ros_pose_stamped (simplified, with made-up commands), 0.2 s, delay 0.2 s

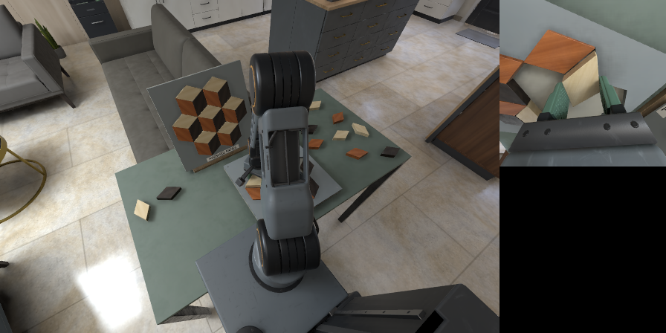R 356 -134 895, 0 1 -100, 88 48 0, 51. Base. Camera 1 128 1600, 48 -31 -82, -54 -84 0
pose: {position: {x: 0.3561, y: -0.1344, z: 0.8951}, orientation: {x: -0.511, y: -0.860, z: -0.003, w: 0.001}}
gripper: {position: 0.0510}
base: {forward: 0.0000, left: 0.0000, turn_left: 0.000}

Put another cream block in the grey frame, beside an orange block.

pose: {position: {x: 0.3569, y: -0.1296, z: 0.8780}, orientation: {x: -0.510, y: -0.860, z: -0.003, w: -0.001}}
gripper: {position: 0.0472}
